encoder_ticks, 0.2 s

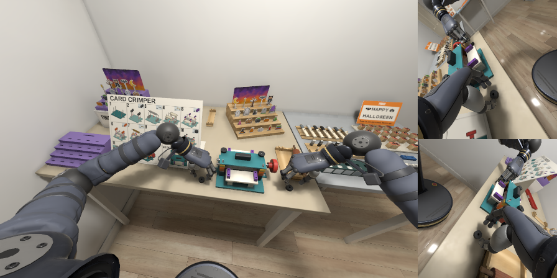R joints 49 50 -41 98 99 -89 -59, 481 -219 58, 0 0 -100, -11 99 0, 36, tips 15 21 124, 23 72 125, 6 72 125, -10 40 66, -22 39 60. L joints 44 48 -46 116 85 -75 -30, 431 128 40, 0 0 -100, -11 99 0, 36, tips 15 -21 125, 24 -72 125, 6 -73 125, -10 -40 66, -22 -40 59. Torso joints 654. Base. Camera 131 20 522, 72 18 -67, 25 -97 0
2604,2615,1584,3161,3171,1039,1381,36,15,21,124,23,72,125,6,72,125,-10,40,66,-22,39,60,2553,2595,1524,3373,3014,1189,1706,36,15,-21,125,24,-72,125,6,-73,125,-10,-40,66,-22,-40,59,654,0,0,2048

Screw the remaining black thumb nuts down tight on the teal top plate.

2583,2615,1580,3157,3158,1056,1364,36,15,21,124,23,72,125,6,72,125,-10,40,66,-21,39,59,2553,2595,1524,3374,3014,1189,1706,36,15,-22,124,24,-72,125,6,-73,125,-10,-40,66,-21,-39,59,654,0,0,2048
